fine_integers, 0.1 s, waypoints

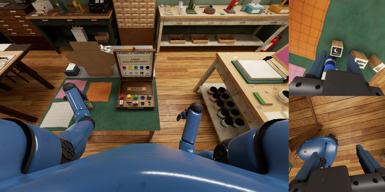R 360 -330 872, 0 0 -100, 0 -100 0, 94. L 503 521 895, 0 0 -100, -98 -18 0, 52. Base. Head 0 58. Camera 99 0 1657, 53 0 -85, 0 -100 0
36023,-33041,87198,-31411,-1,-27,9400,50257,52090,89450,-24168,20055,-38,5231,0,0,0,14,10123

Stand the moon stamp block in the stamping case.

35983,-33070,87220,-31413,0,-30,9400,50362,52101,86687,-24232,19977,-29,5230,-29,49,4,41,10116
